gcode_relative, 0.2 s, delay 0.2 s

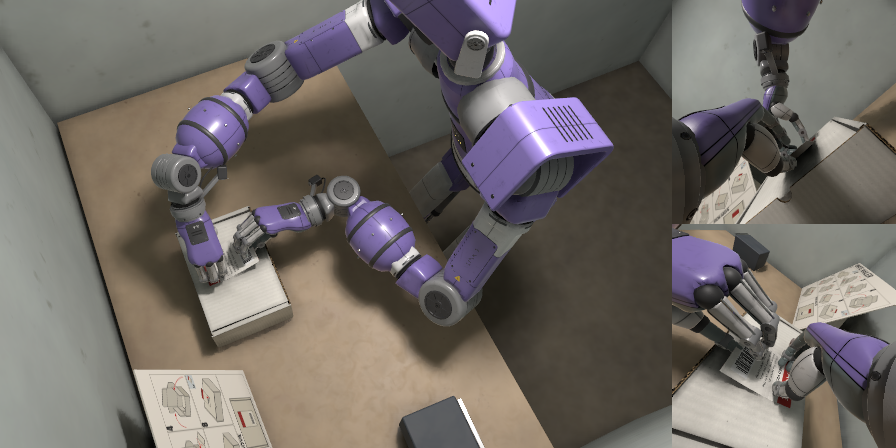R 567 -12 895, 0 -1 -100, 8 100 -1, 25, tips 15 27 124, 21 67 126, 4 67 125, -13 67 121. L 500 -14 913, 76 13 -63, -65 12 -75, 22, tips 16 -27 124, 20 -63 126, 3 -64 125, -12 -60 121. Base. Camera 548 551 2092, -18 -41 -90, -91 41 0

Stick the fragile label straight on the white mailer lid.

T1 G91 G1 X0.0 Y0.0 Z0.0 A0.0 B0.0 C0.0 S27.7
T2 G91 G1 X0.0 Y0.0 Z0.0 A0.0 B0.0 C0.0 S32.5
T2 M100 (middle) 1.0 0.2 0.0
